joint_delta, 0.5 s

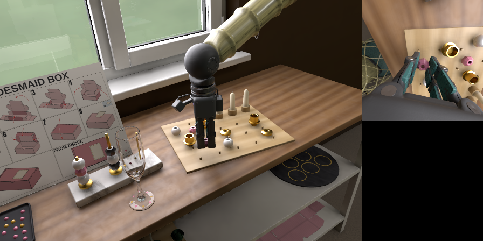R joints 103 39 62 120 90 68 -144, 613 -99 828, -1 0 -100, 66 -75 -1, 25. Torso joints 613. Camera 207 423 1286, 59 -62 -51, -75 -65 -8

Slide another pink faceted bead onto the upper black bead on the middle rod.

R518434536403571527640490 T501
